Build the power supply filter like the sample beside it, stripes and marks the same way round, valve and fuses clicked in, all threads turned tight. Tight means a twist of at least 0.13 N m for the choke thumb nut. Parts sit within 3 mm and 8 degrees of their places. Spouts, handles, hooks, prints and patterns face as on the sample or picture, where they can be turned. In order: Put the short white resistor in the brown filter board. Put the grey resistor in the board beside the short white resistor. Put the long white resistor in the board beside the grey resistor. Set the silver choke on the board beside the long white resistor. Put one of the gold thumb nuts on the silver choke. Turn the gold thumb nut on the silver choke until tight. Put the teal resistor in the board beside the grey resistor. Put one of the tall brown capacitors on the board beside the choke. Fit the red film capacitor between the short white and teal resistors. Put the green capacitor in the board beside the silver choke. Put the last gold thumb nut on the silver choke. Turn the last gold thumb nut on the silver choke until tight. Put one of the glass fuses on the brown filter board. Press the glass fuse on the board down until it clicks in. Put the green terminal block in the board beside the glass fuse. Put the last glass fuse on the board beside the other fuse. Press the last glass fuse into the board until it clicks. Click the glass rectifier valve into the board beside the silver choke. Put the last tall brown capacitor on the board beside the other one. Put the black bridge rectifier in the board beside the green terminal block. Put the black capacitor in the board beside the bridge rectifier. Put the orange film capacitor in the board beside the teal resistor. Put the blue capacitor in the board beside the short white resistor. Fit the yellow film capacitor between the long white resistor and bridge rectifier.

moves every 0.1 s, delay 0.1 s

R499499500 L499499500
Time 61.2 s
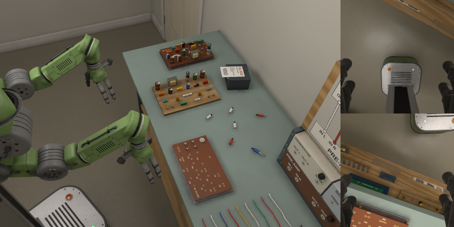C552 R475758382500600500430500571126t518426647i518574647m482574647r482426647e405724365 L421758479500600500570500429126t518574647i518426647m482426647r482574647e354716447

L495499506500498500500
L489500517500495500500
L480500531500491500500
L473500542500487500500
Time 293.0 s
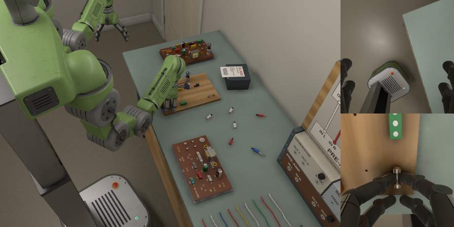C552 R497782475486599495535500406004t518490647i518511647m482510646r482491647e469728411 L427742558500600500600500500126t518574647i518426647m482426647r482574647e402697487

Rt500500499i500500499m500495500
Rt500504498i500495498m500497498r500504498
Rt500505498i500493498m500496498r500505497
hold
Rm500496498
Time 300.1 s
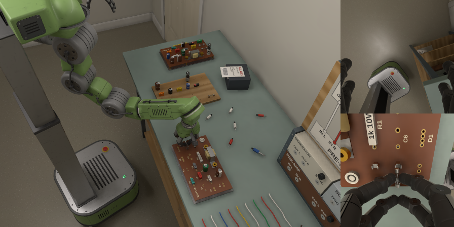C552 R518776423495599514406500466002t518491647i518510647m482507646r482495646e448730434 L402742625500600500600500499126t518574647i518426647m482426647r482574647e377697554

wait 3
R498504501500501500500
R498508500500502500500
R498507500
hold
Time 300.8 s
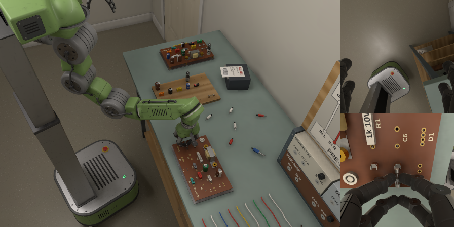C552 R517778424495599514406500467002t518491647i518510647m482507646r482495646e447731435 L402742625500600500600500499126t518574647i518426647m482426647r482574647e377697554

hold
R499498499
R499497499
hold
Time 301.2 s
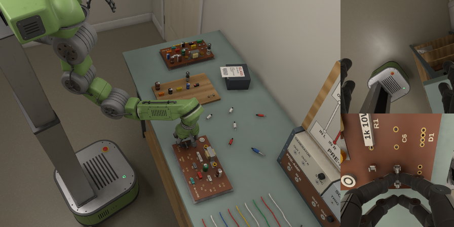C552 R517778423495599514405500467002t518492647i518510647m482507646r482495646e447731435 L402742625500600500600500499126t518574647i518426647m482426647r482574647e377697554

R500499499
R500501499
R499502499
hold
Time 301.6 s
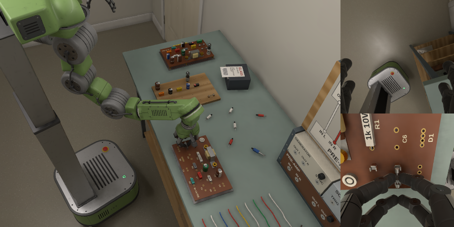C552 R518778423495599514405500467002t518491647i518510647m482507646r482495646e448731435 L402742625500600500600500499126t518574647i518426647m482426647r482574647e377697554

hold
R499499499
R500497499
hold
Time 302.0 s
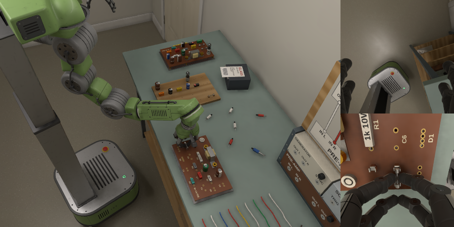C552 R517778423495599514405500467002t518491647i518510647m482507646r482495646e447731435 L402742625500600500600500499126t518574647i518426647m482426647r482574647e377697554

hold
R499501499
R499502499
hold
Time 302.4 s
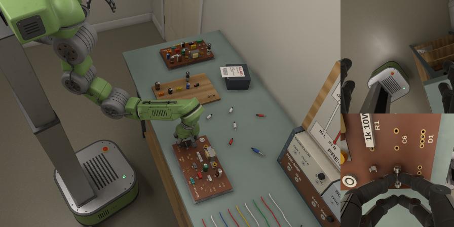C552 R518778423495599514405500467002t518491647i518510647m482507646r482495646e448731435 L402742625500600500600500499126t518574647i518426647m482426647r482574647e377697554

hold
hold
R499499500
R499497500
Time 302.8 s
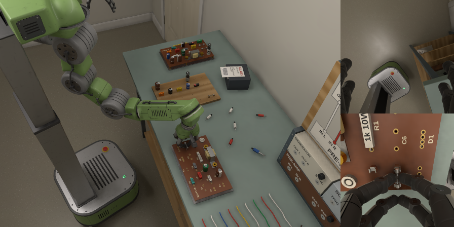C552 R518778423495599514405500468002t518491647i518510647m482507646r482495646e448731435 L402742625500600500600500499126t518574647i518426647m482426647r482574647e377697554

hold
R499498500
R499501500
R499502500t500505498i500495498
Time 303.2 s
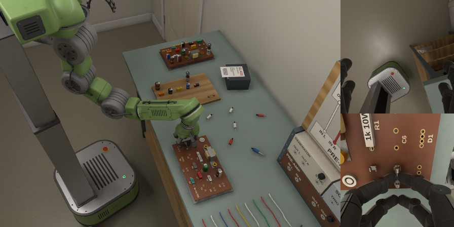C552 R518778423495599514405500467002t518491647i518510647m482507646r482495646e448730435 L402742625500600500600500499126t518574647i518426647m482426647r482574647e377697554

R499502500
hold
hold
Rt500503499i500495499m500497499r500503499
Rt500501500i500498500m500499500r500501500
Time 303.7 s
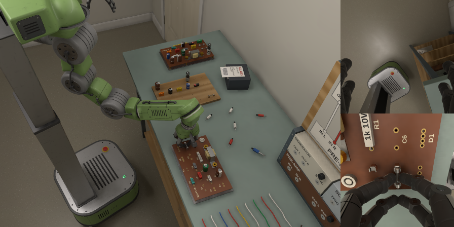C552 R518778423495599514405500467002t518492647i518510647m482507646r482495646e447731435 L402742625500600500600500499126t518574647i518426647m482426647r482574647e377697554

Rt500499500i500501500m500501500r500499500
Rt500499500m500501500r500499500
Rt500498500i500502500m500502500r500498500
Rt500497500i500503500m500503500r500497500
Rt500495500i500505500m500505500r500493500
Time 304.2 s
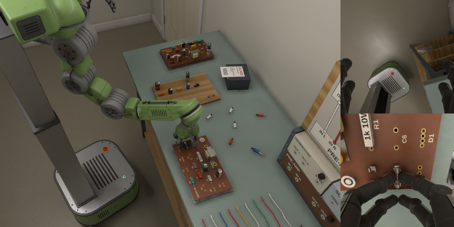C552 R517778423495599514405500467006t518490648i518511647m482509646r482493647e447731435 L402742625500600500600500499126t518574647i518426647m482426647r482574647e377697554

Rt500496499i500503500
Rt500498499i500500499
Rt500500499
hold
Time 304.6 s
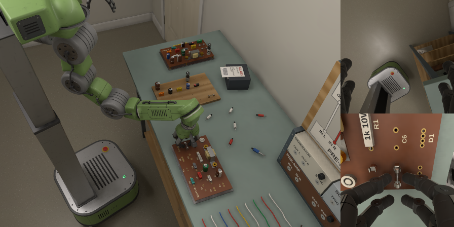C552 R517778423495599514405500467013t518485647i518514647m482514646r482486647e447731435 L402742625500600500600500499126t518574647i518426647m482426647r482574647e377697554

hold
R499497499
R499494499
R499492499
R499492500
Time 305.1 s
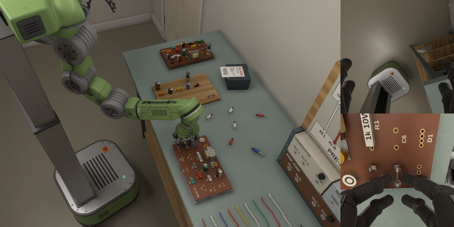C552 R517777423495599514405500467012t518486646i518514646m482514646r482486647e447730435 L402742625500600500600500499126t518574647i518426647m482426647r482574647e377697554

hold
R500497500
hold
Rt500505500i500496500m500495500r500506500
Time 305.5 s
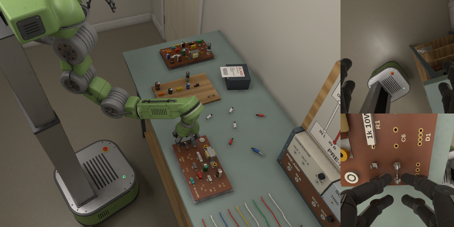C552 R517775423495599514405500467012t518486646i518514646m482514646r482486647e448729435 L402742625500600500600500499126t518574647i518426647m482426647r482574647e377697554

hold
Rt500505500i500496500m500495500r500506499
Rt500505500i500496500m500495500r500506499
Rt500505500i500496500m500495500r500505500
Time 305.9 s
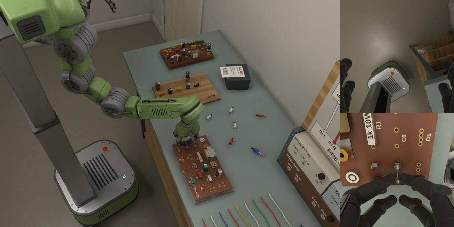C552 R518775423495599514405500467003t518491646i518510646m482509647r482492647e448729435 L402742625500600500600500499126t518574647i518426647m482426647r482574647e377697554

Rt500504500i500496500m500496500r500503500
R499501499t500501500i500499500m500497499r500502499
R499503499t500509496i500486494m500485493r500514493
R499505500t500504498i500494497m500493497r500507497
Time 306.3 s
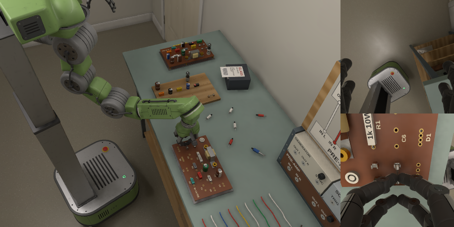C552 R518776423495599514405500468000t518494647i518508647m482507647r482494647e448729435 L402742625500600500600500499126t518574647i518426647m482426647r482574647e377697554

R499505500t500507497i500490496m500489495r500511495
R499505500t500505498i500493497m500490496r500510496
R499508500
R499510500
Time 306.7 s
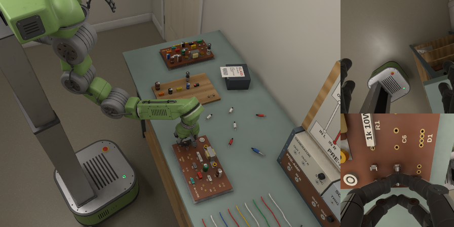C552 R518777423496599513405500467000t518496646i518506646m482506647r482494647e448730435 L402742625500600500600500499126t518574647i518426647m482426647r482574647e377697554

R499512500
R499512500
hold
hold
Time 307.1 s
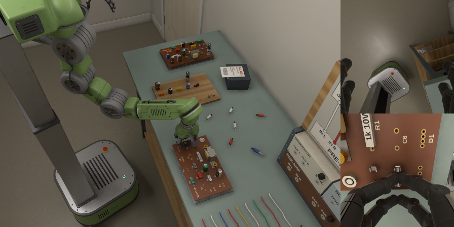C552 R518778423497599513405501468000t518497646i518507645m482506647r482494647e448731435 L401743625500600500600500499126t518574647i518426647m482426647r482574647e377697554

hold
R499496500
R498483504503500502500t500503499i500494499m500493497r500507497
R499478521504500502500t500500499i500499500m500498499r500502499
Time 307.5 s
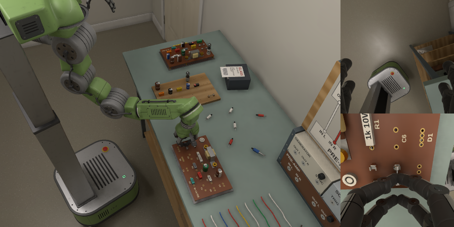C552 R517777423496599513405500468000t518496646i518506646m482506647r482494647e448731435 L402743625500600500600500499126t518574647i518426647m482426647r482574647e377697554

R498482540505499502500t500496500i500505500m500503500r500497500
R497491554506499502500t500491500i500511501m500508500r500491500
R497498557507499502500t500487500i500516500m500513499r500487499
R498502557507500502500t500484500i500519501m500516500r500483500
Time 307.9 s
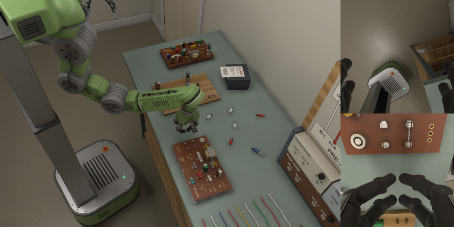C552 R517771440493598520406500467009t518489647i518513646m482511647r482489647e447726438 L402742625500600500600500499126t518574647i518426647m482426647r482574647e377697553

R498504557507500502500t500486500i500515500m500515500r500485500
R499504556507499502500i500508500
R499504556507499502500i500501500
R499504555507500502500
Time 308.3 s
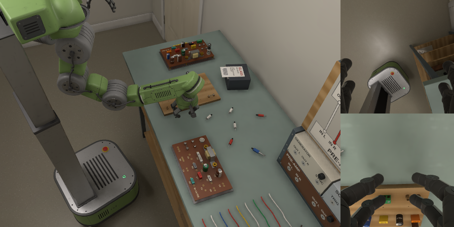C552 R516773464490596528406500466041t518473647i518529647m482527647r482473647e447726442 L402742625500600500600500499126t518574647i518426647m482426647r482574647e377697554

R498505552507500502500
R499506540506500502500
R499506526504500501500
R499505515
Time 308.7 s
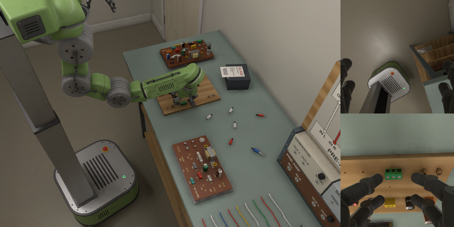C552 R516775483486593535406499466040t518472647i518528647m482528647r482472647e449727446 L402742625500600500600500499126t518574647i518426647m482426647r482574647e377697553

R500503508502500500500
R500501503
hold
hold
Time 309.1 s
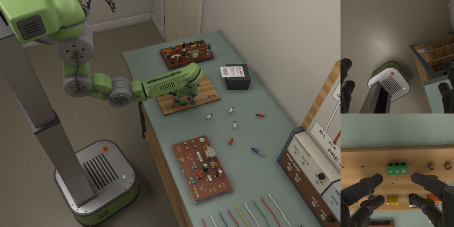C552 R516776487486592537406499465040t518472647i518528647m482528647r482472647e450727447 L402742625500600500600500499126t518574647i518426647m482426647r482574647e377697553

hold
R499505499500499499500e499497500
R499510499
R499511499
R499509499
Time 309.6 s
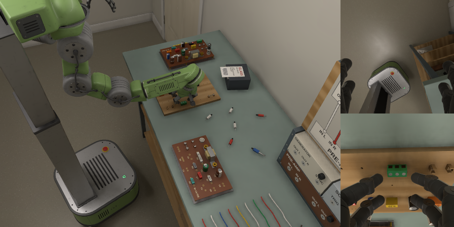C552 R516778487486592536406500465040t518472647i518528647m482528647r482472647e449727447 L402742625500600500600500499126t518574647i518426647m482426647r482574647e377697553

hold
hold
hold
Rt500506500i500494500m500494500r500506500
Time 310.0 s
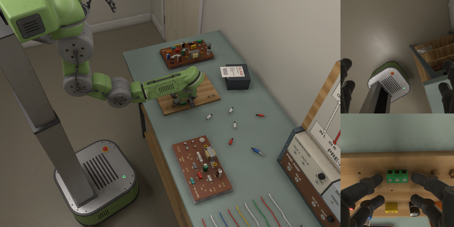C552 R516781487486592536406500465040t518472647i518528647m482528647r482472647e449728447 L402742625500600500600500499126t518574647i518426647m482426647r482574647e377697553

Rt500511500i500489500m500488500r500511500
Rt500511500i500488500m500488500r500512500
Rt500503499i500495499m500495499r500505499
Rt500505497i500490496m500494497r500506497
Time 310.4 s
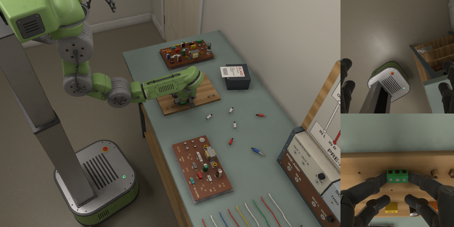C552 R516780487487592536406500465026t518480647i518522648m482517647r482482647e449728447 L402742625500600500600500499126t518574647i518426647m482426647r482574647e377697553

Rt500508496i500486494m500491495r500508496
hold
Rt500511497i500486496m500494498r500506498
hold
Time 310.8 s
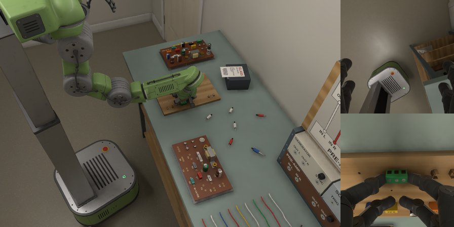C552 R516781487486592536406500465025t518479646i518520646m482509642r482490643e449728447 L402742625500600500600500499126t518574647i518426647m482426647r482574647e377697553

hold
hold
R500489499
R500479498500501500500
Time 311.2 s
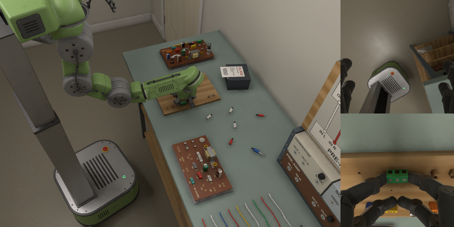C552 R516780486486592536406500465025t518480647i518521647m482507642r482492642e449728447 L402742625500600500600500499126t518574647i518426647m482426647r482574647e377697553

R500472489500507500500
R501474478500515500500
R509482469500522500500
R518493465500527500500
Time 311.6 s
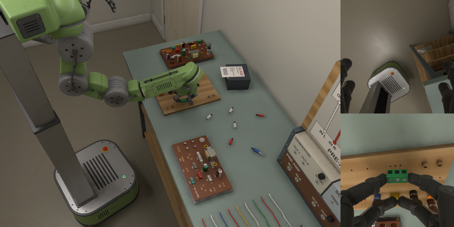C552 R517770481492592538402501478025t518480647i518521647m482507642r482492642e447725445 L402742625500600500600500499126t518574647i518426647m482426647r482574647e377697553

R523499461500529500500
R523501458500530500500
R522500455500530500500
R520499454500530500500
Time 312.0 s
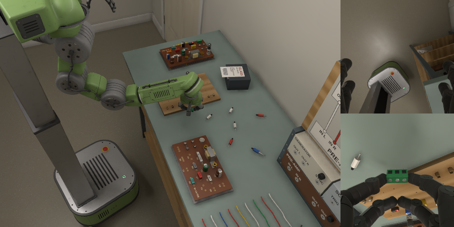C552 R526769465508592538402500519025t518480647i518521647m482507642r482492642e446725442 L402742625500600500600500499126t518574647i518426647m482426647r482574647e377697553

R517499452500530500500
R514499450499530499500
R507500448499529499500
R498500448499529500500
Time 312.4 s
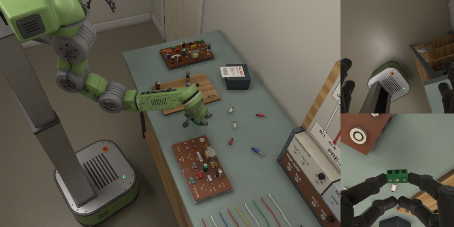C552 R534769445523592532419500558025t518480647i518521647m482507642r482492642e445726438 L402742625500600500600500499126t518574647i518426647m482426647r482574647e377697553

R484500450500530500500
R472499453500530500500
R460500461499527500500
R455502471499523500500
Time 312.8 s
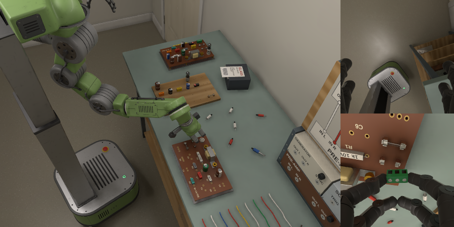C552 R527769424534592520449499586025t518480647i518521647m482507642r482492642e437727437 L402742625500600500600500499126t518574647i518426647m482426647r482574647e377697553

R464508483499515500500
R479512492499508500500
R491512497
R496508498500501500500
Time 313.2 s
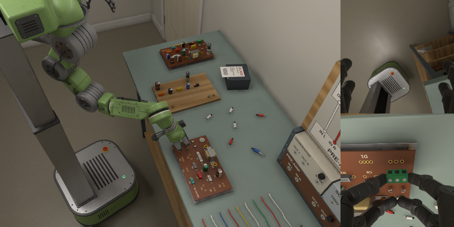C552 R515773418537592512467501594025t518480647i518521647m482507642r482492642e423728441 L402742625500600500600500499126t518574647i518426647m482426647r482574647e377697554

R498505499
hold
hold
hold
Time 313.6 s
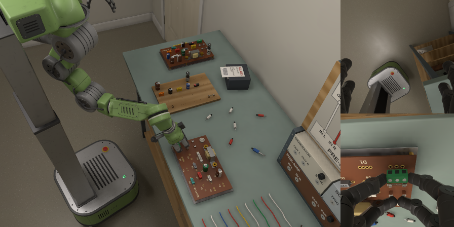C552 R514775418537592513467500594025t518480647i518521647m482507642r482492642e422729442 L402742625500600500600500499126t518574647i518426647m482426647r482574647e377697554

R499503499
R500507499
R500509499
R500508499
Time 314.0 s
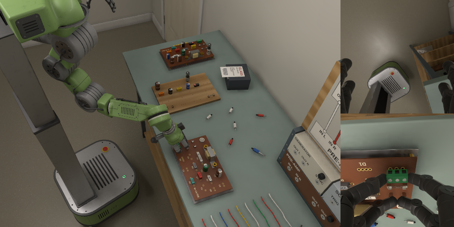C552 R514776418537592513467500594025t518480647i518521647m482507642r482492642e422729442 L402742625500600500600500499126t518574647i518426647m482426647r482574647e377697554

R499505499
hold
hold
hold
Rt500507498i500489496
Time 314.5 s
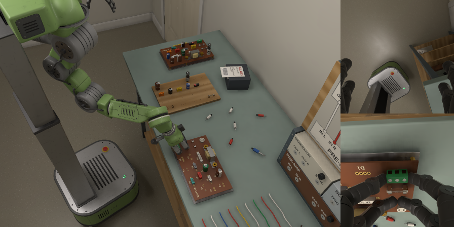C552 R514778418537592513467500594025t518480647i518521647m482507642r482492642e422730442 L402742625500600500600500499126t518574647i518426647m482426647r482574647e377697554

Rt500502499i500496499
Rt500499500i500501500m500501500r500499500
Rt500499500i500501500m500502500r500498500
Rt500499500i500502500m500503500r500497500
Rt500498500i500502500m500503500r500497500
Rt500495500i500505500m500508502r500492502
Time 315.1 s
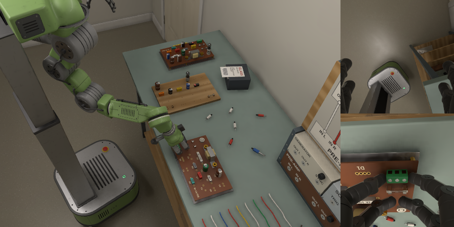C552 R514778418537592513467500594030t518478647i518523647m482509642r482490642e422730442 L402742625500600500600500499126t518574647i518426647m482426647r482574647e377697554

Rt500496500i500503500m500511503r500489503
Rt500499500i500501500m500512503r500489503
Rm500509502r500492502
R500498499
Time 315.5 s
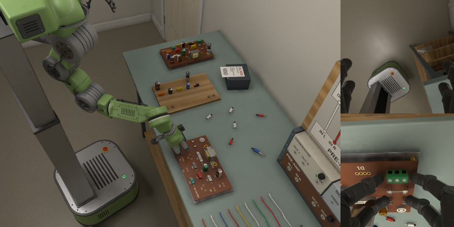C552 R514778418537592513467500594036t518474647i518526647m482521645r482479645e422730442 L402742625500600500600500499126t518574647i518426647m482426647r482574647e377697554

R503486500m500503501r500497501
R510476501500500501500t500503500i500496500m500499501r500501501
R528478504t500506500i500494500m500493501r500504501
R546489508500500502500i500494499m500496500e542499485 Le500499500
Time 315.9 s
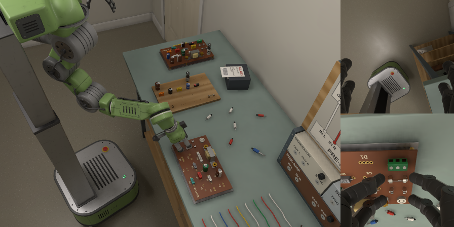C552 R517772418536592512467500594032t518476647i518524647m482524646r482476647e424729441 L402742625500600500600500499126t518574647i518426647m482426647r482574647e377697554

R554497515t500506500i500494500m500495500r500505500
R550501524500500502500t500505500i500494500m500495500r500506500
R534502537499499503500t500504498i500495498m500494498r500506498
R517502549498499503500t500501500i500498500m500498500r500502500
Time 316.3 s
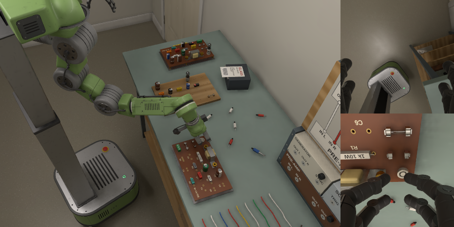C552 R538771426533594512467499594017t518484647i518517647m482517647r482483647e441727436 L402742625500600500600500499126t518574647i518426647m482426647r482574647e377696554

R499502556498500503500r500501500
R490502558499500503500t500500501
R491503557499499504500
R499503556499499505500
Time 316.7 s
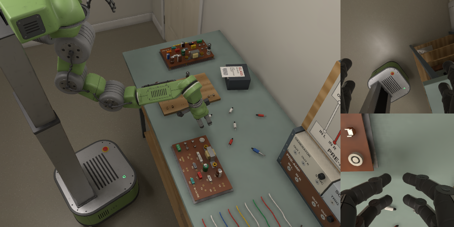C552 R538772448528595509466501594016t518484647i518516647m482516647r482484646e444726441 L402742625500600500600500499126t518574647i518426647m482426647r482574647e377696553

R510503555499499505500
R519504554499499505500
R525503552499499504500
R526503551499500504500
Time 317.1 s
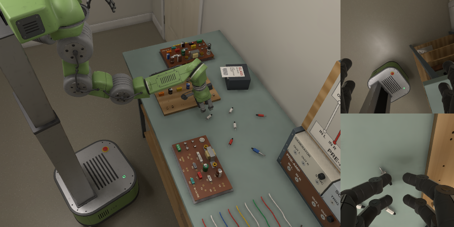C552 R542774471521597507465501594015t518485647i518516647m482516647r482485646e453723448 L402742625500600500600500499126t518574647i518426647m482426647r482574647e377696553

R526502551499500504500
R525502549500499504500
R520503538500499503500
R513506524
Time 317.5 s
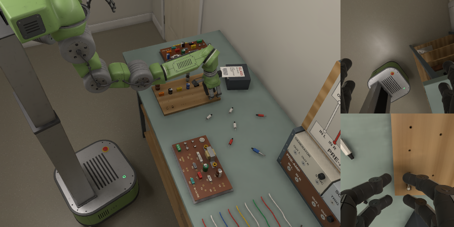C552 R553776492515599505465500594015t518485647i518516647m482516647r482485646e470715459 L402742625500600500600500499126t518574647i518426647m482426647r482574647e377696553

R507505513500500500500
R504503507
hold
R500500500
